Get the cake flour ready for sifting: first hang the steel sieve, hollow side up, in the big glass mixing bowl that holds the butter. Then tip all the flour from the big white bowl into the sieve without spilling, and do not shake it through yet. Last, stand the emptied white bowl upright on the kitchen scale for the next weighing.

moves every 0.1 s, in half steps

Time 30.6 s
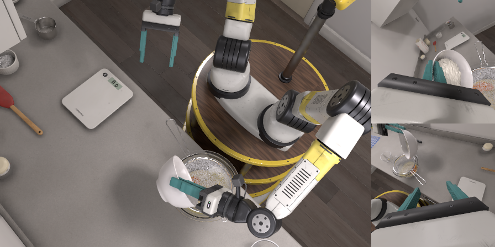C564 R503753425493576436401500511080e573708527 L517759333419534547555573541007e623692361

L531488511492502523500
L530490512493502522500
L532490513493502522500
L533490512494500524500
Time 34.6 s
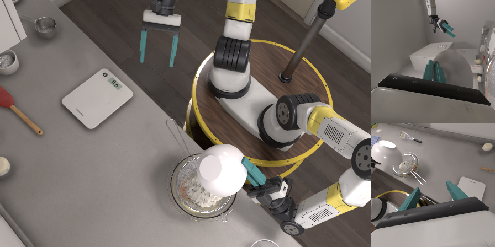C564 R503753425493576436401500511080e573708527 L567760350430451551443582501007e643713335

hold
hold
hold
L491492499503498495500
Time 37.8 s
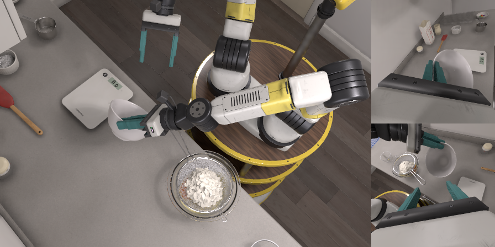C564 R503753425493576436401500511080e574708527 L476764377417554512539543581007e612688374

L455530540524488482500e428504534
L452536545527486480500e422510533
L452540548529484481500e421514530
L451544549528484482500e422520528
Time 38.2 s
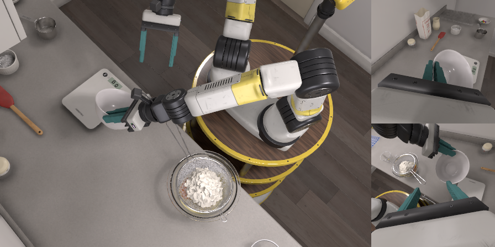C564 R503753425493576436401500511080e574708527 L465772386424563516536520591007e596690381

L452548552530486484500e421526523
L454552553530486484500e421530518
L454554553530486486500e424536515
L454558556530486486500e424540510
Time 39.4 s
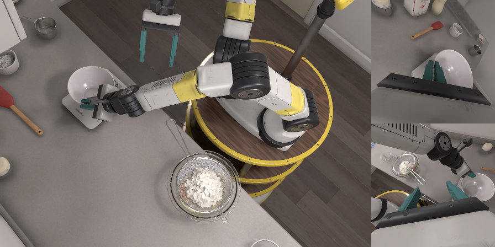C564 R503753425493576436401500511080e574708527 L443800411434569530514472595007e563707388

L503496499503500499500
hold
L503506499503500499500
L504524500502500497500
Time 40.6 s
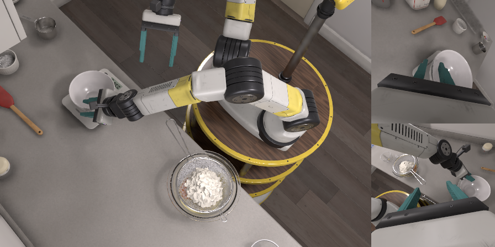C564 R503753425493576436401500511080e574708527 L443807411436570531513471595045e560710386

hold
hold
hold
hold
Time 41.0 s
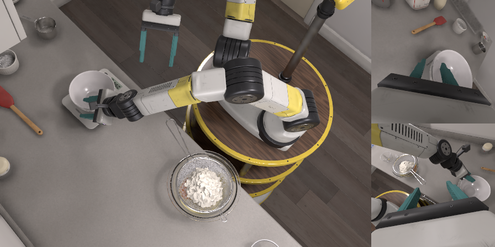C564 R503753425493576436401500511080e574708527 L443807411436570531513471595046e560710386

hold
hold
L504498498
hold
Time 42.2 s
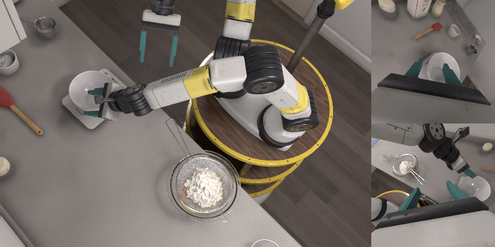C564 R503753425493576436401500511080e574708527 L449789408436570531513471595070e571700390

L524432489
L517452492
L509476497
hold
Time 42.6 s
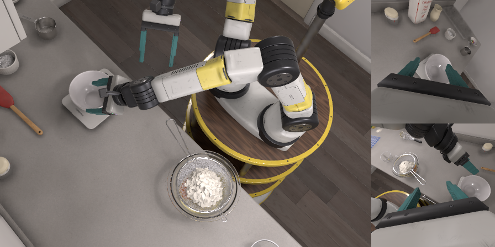C564 R503753425493576436401500511080e573708527 L453778406436570531513471595080e578695392

L503498499
hold
hold
hold
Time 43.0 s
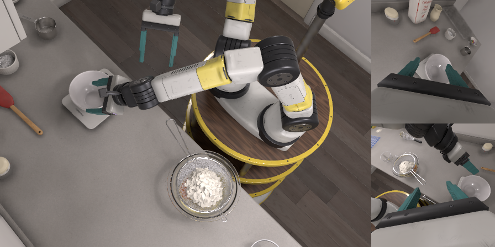C564 R503753425493576436401500511080e574708527 L453778406436570531513471595080e578695392

hold
hold
hold
hold
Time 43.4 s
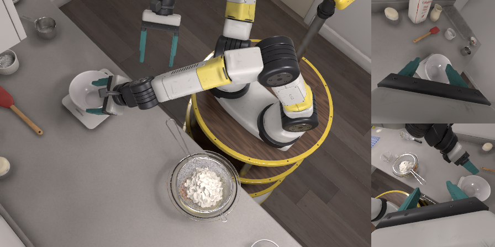C564 R503753425493576436401500511080e574708527 L453778406436570531513471595080e578695392

hold
hold
hold
hold
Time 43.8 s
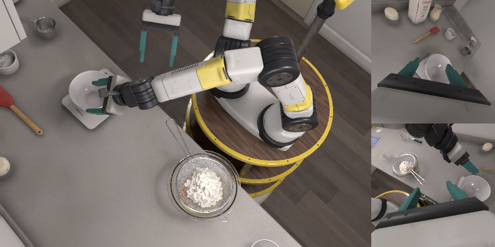C564 R503753425493576436401500511080e574708527 L453778406436570531513471595080e578695392

hold
hold
hold
hold
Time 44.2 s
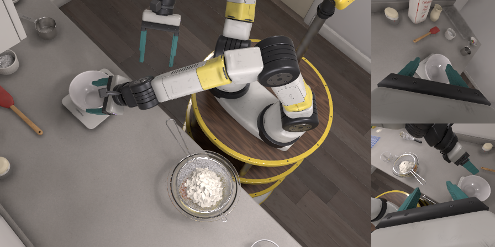C564 R503753425493576436401500511080e574708527 L453778406436570531513471595080e578695392

done
